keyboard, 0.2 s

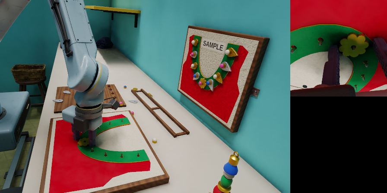R -125 342 426, 0 100 0, -92 0 40, 45. Base. Camera 385, 3 41 91, 100 -8 0

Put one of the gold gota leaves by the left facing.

> r1 z9
